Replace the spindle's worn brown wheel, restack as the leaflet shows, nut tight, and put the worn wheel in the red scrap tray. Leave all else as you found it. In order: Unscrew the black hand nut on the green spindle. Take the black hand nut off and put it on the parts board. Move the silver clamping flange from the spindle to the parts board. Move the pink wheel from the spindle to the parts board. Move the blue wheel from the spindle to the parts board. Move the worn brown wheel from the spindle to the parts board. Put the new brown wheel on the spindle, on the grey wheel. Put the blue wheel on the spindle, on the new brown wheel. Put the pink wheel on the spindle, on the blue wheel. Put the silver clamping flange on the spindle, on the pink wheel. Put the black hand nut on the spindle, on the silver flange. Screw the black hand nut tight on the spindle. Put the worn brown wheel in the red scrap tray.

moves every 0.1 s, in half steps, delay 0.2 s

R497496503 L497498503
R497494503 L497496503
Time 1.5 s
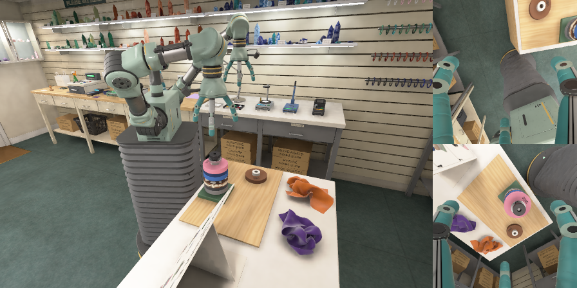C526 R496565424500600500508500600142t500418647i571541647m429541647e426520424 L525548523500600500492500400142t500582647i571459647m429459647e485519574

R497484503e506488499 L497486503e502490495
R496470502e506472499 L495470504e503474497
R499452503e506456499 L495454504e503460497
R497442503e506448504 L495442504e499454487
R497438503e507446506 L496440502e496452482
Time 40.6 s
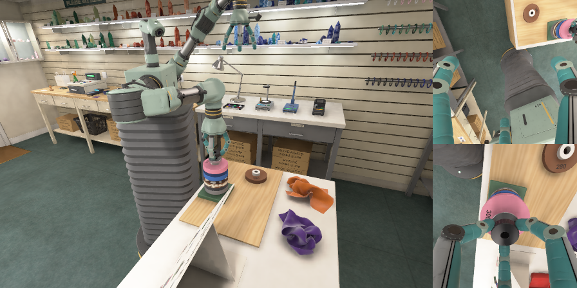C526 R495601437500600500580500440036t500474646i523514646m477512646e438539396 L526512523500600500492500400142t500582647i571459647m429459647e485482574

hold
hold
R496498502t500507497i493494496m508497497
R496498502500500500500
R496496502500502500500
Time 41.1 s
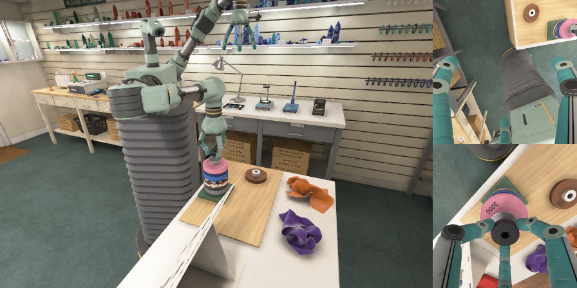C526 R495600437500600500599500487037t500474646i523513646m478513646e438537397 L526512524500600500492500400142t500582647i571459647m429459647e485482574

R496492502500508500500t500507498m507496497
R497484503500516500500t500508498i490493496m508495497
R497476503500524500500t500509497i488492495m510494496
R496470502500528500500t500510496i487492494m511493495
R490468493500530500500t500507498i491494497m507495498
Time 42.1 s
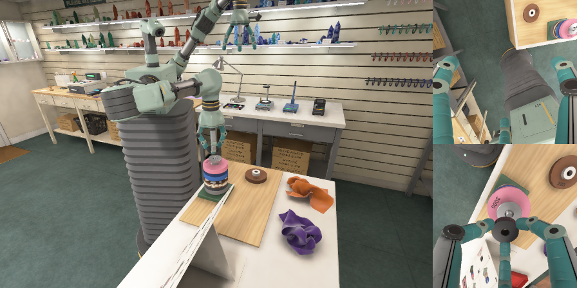C526 R492593433500600500590501457037t500474647i524513646m478513646e434537396 L526512523500600500492500400142t500582647i571459647m429459647e485482574

R465508456498538501500
R468512457498540501500
R469516459500540500500
R469520461498540501500
R470528463498540501500
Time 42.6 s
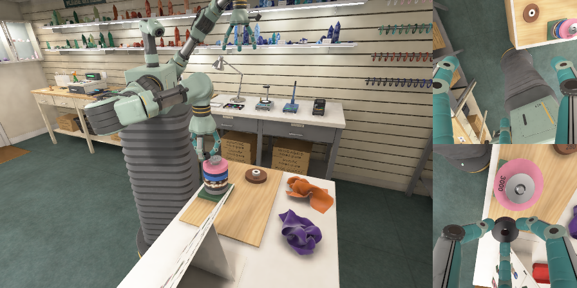C526 R485595423500600500574501432037t500474647i524513646m478513646e423546394 L525512523500600500492500400142t500582647i571459647m429459647e485482574

R471532465498542501500
R473536468499542498500
R474538472499544498500
R479542477500544500500
R482544480498544501500
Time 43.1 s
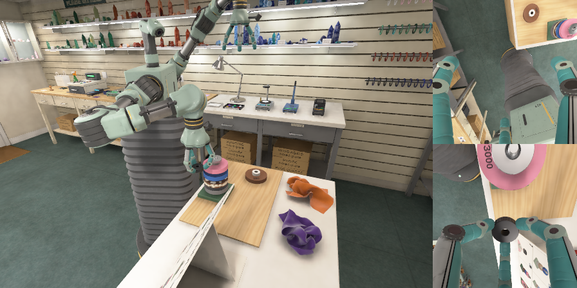C526 R479603413500600500545500410037t500474647i524513646m478513646e412556394 L525512523500600500492500400142t500582647i571459647m429459647e485482574

R483548481498542501500t500507497i491495497m506495497
R485548485500542500500
R485550487500542500500e481506502
R489550490499542498500e487496501
R490552492499542498500e492494501
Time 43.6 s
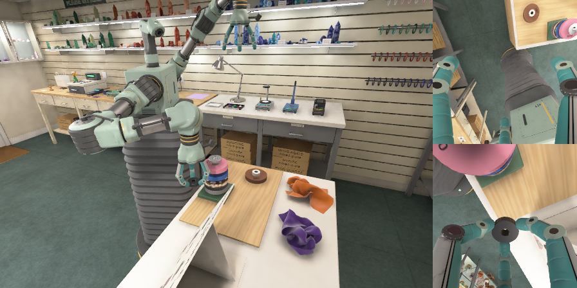C526 R476614409499600500515500401037t500474646i524514646m477513646e407560395 L526512523500600500492500400142t500582647i571459647m429459647e485482574

R490552493499542498500e498496501
R490552493500542500500i492493497m508495497e500496500
R493552494500540500500t500509497i490492496m509495496e504494498
R494552496500538500500t500510496i489492495m511494495e510490498
R495552498499538498500t500511496i488492494e514486496
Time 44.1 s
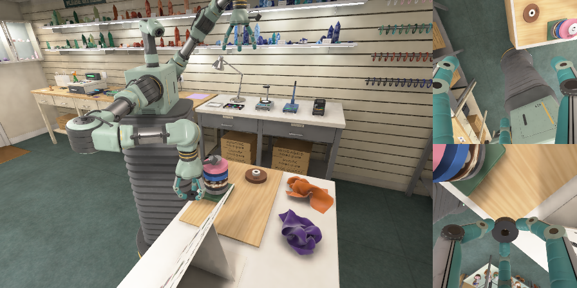C526 R474627407499600500481500402037t500474646i524513646m477512646e405559395 L525512523500600500492500400142t500582647i571459647m429459647e485482574

R496548500499536498500e516486497
R496544502499536498500i488492495e518488496
R496536502500534500500e520488495
R496532502500532500500t500509497i490493496m508495497
R499526503500530500500t500507498i492494497m506496498
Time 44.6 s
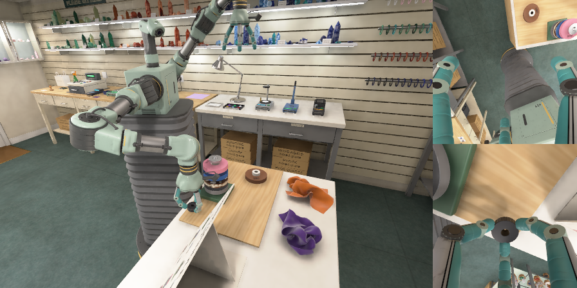C526 R473638406500600500454500411036t500474646i523513646m478513646e407557395 L525512523500600500492500400142t500582647i571459647m429459647e485482574

R499522503499528498500
R499516503499526498500
R496510502500524500500
R496508502500516500500t500508497i491493496m508495497
Rt500509496i489493495m509494496
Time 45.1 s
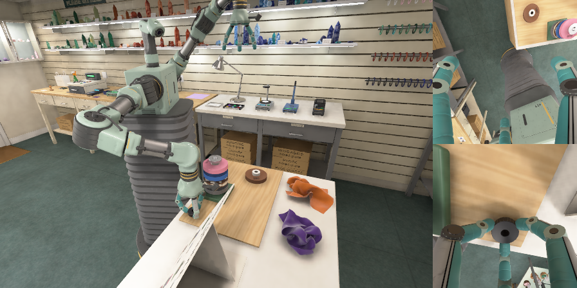C526 R474644406500600500435500424037t500474646i524513646m478513646e410556394 L525512524500600500492500400142t500582647i571459647m429459647e485482574

Rt500510496i487492495m510493496
hold
hold
R496500500t500508498i491494497m507495497
R496496500t500503499i497498499m503498499
R496492500t500499500i501500500m499500500
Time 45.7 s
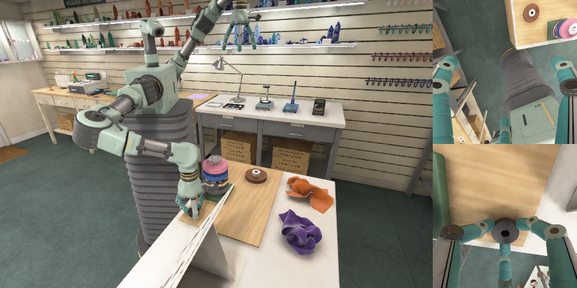C526 R473644406501600500431500428036t500474646i524513645m478513645e410555394 L525512524500600500492500400142t500582647i571459647m429459647e485482573

R496486502t500498500i502501500m498501500
R497470503t500497500i503502500m497502500
R498448505t500496500i503502500m497502500
R501418506t500488500i510506500m489507500
R501394508t500480500i517510501m482511501
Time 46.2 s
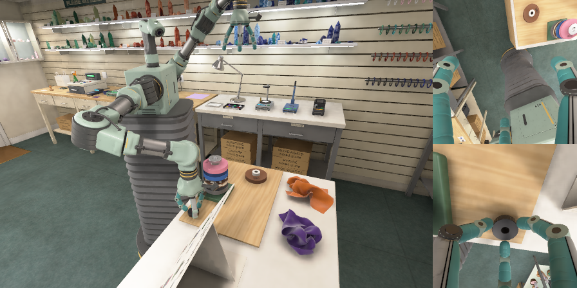C526 R473641406500600500431500428042t500471646i526514646m476514645e409556394 L526512523500600500492500400142t500582647i571459647m429459647e485482574

R507378515t500479500i518511501m480511501
R512374523
R522376534
R531382545m497502500
R541394563
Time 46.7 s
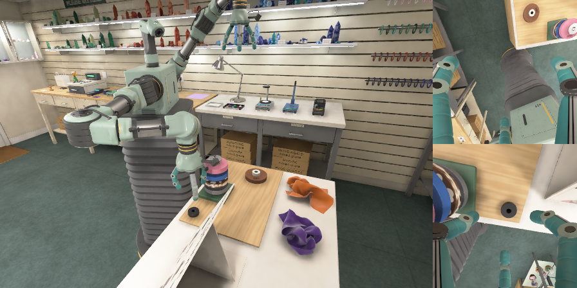C526 R475617408501600500431501428088t500447646i545526647m455526647e405554395 L525512523500600500492500400142t500582647i571459647m429459647e485482574

R550410578
R560434594
R566458598
R561490593
R551516580
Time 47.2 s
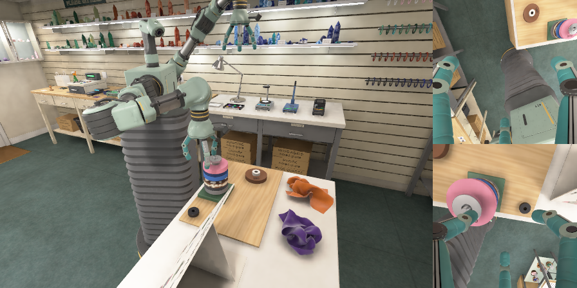C526 R486596424500600500431500428091t500446646i547527647m453527647e421549394 L525512523500600500492500400142t500582647i571459647m429459647e485482574

R530532552
R511534526
R501524506
hold
hold
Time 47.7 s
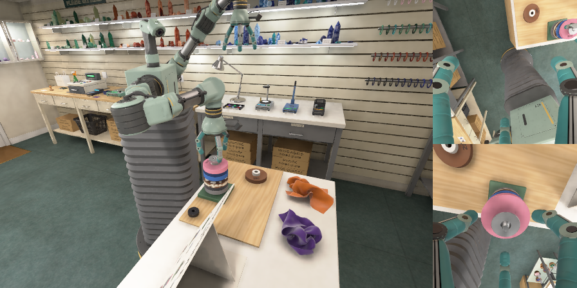C526 R495601437500600500431500428091t500446646i547527647m453527647e438547396 L526512523500600500492500400142t500582647i571459647m429459647e485482574

hold
hold
hold
R496516502t500505501i496498500m503498500
R496532502t500513501i490494500m510494500
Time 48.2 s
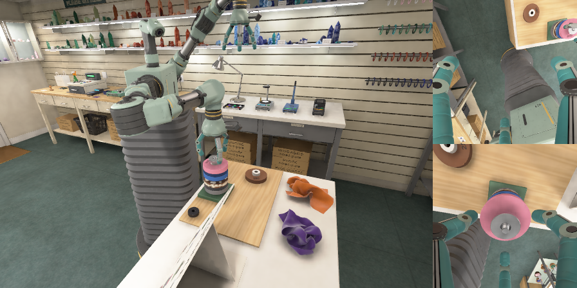C526 R495602437500600500431500428091t500446646i547527647m453527647e438547396 L525512523500600500492500400142t500582647i571459647m429459647e485482574

R496530502t500512500i490494500m510494500
Rt500512500i490494500m510494500
Rt500512500i489494500m511494500
Rt500511500i489494500m511494500
Rt500506500i495497500m505497500
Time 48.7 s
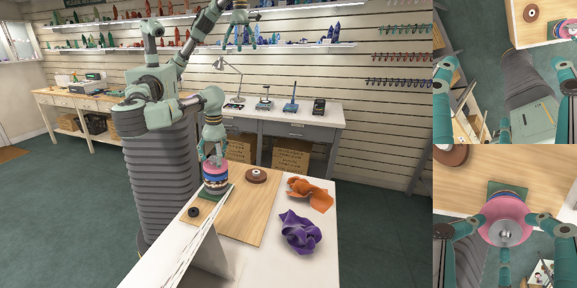C526 R495607437500600500431500428062t500463647i534520647m465520647e438549396 L525512523500600500492500400142t500582647i571459647m429459647e485482574

Rt500503500i495497500m505497500
Rt500503499i497498499m503498499
Rt500507498i492496497m507496497
Rt500510497i488494496m511494496
R499494503i489494496
R499476503e506486504
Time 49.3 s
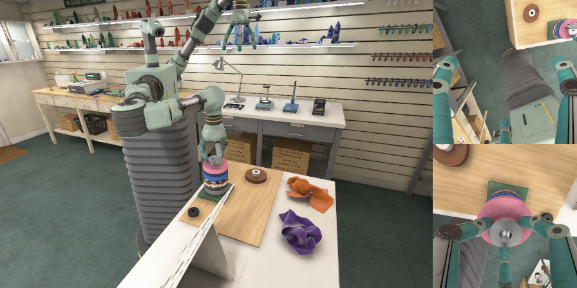C526 R495607437500600500431500428047t500469647i528516646m472516646e438549396 L525512523500600500492500400142t500582647i571459647m429459647e485482574

R496452502
R494422496
R485406485
R464426455
R441464423
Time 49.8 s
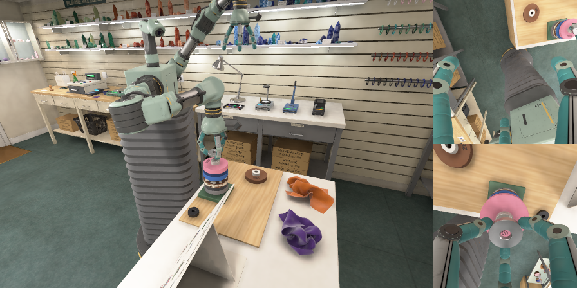C526 R495598436500600500431500428047t500470647i527516646m472516646e438546396 L526512523500600500492500400142t500582647i571459647m429459647e485482574

R429506405
R428536403
R437564414
R446586428
R458604446498500501500
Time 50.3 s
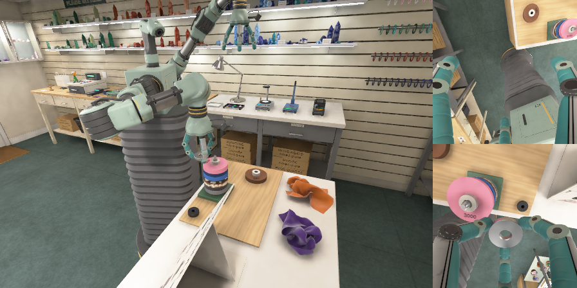C526 R481597416500600501431501428047t500470647i527516646m472516646e415551394 L525512523500600500492500400142t500582647i571459647m429459647e485482574

R469616461e458522508
R479622477e480520505
R486624484
R490618493
R495606498
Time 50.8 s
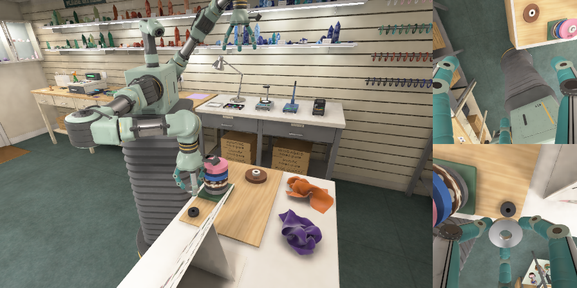C526 R474624407499600500431500428047t500470647i527516646m472516646e406555395 L526512524500600500492500400142t500582647i571459647m429459647e485482574

R496580502
R497554503
R497526503
R497508503
hold
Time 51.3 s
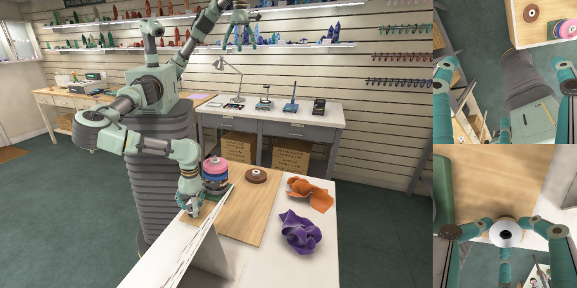C526 R474642406500600500431500428047t500470647i527516646m472516646e410555394 L526512523500600500492500400142t500582647i571459647m429459647e485482574

hold
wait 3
Rt500504499i495497499m505497499
R498494501t500499500i499500500m501500500
R498488501t500498500i501501500m499501500
R499480503t500497500i502501500m498501500
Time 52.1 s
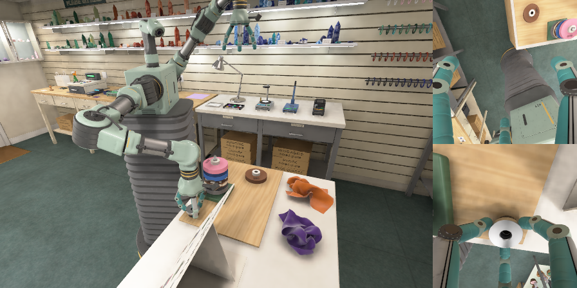C526 R474642406500600500431500428047t500470647i528516647m472516646e410555394 L525512523500600500492500400142t500582647i571459647m429459647e485482574

R499466503t500497500i503502500m497502500
R497448503t500492500i507504500m493504500
R500420504t500487500i510506500m490506500
R502396510m492504500
R508380518
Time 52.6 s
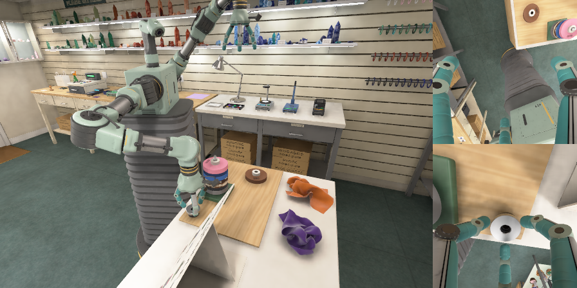C526 R474637406500600500431500428056t500465647i531518647m468519647e408555394 L526512523500600500492500400142t500582647i571459647m429459647e485482574

R513376525m498501500
R523378538i501500500
R534384551
R545402570
R555420583
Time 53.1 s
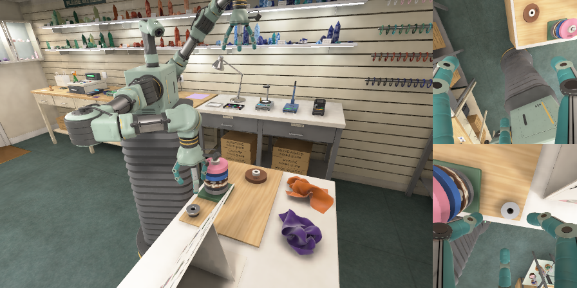C526 R476612410501600500431500428075t500454647i539523647m461523647e407553394 L525512523500600500492500400142t500582647i571459647m429459647e485482574

R563444597
R567468599e614464510
R555506589e598470513
R541534567e574486513
R522546539
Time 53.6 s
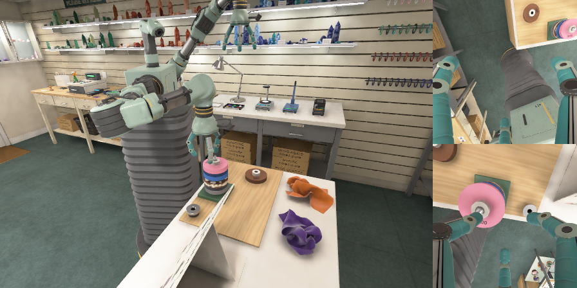C526 R491596430500600500431500428076t500454647i539523647m460523647e433545395 L526512523500600500492500400142t500582647i571459647m429459647e485482574

R506542517
R498524505
R496510502
hold
hold
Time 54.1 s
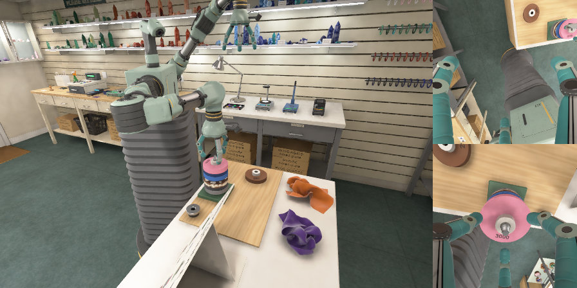C526 R495604437500600500431500428076t500454647i539523647m460523647e438546396 L525512523500600500492500400142t500582647i571459647m429459647e485482573

hold
hold
hold
R497514503t500509500i493496500m507496500
R497526503t500512500i490494500m510494500
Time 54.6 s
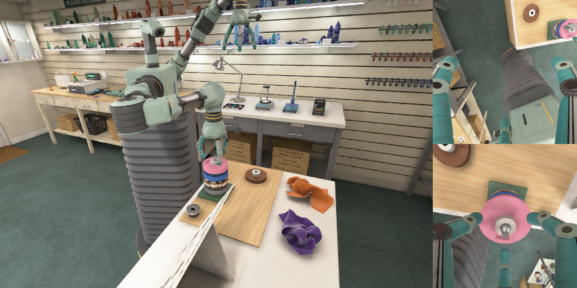C526 R495604437500600500431500428076t500454647i539523647m460523647e438546396 L526512524500600500492500400142t500582647i571459647m429459647e485482574

R497524503t500512500i489494500m510494500
R499510503t500513500i489494500m511494500
Rt500513500i489494500m511494500
Rt500513500i489494500m511494500
Rt500512500i489493500m511494500
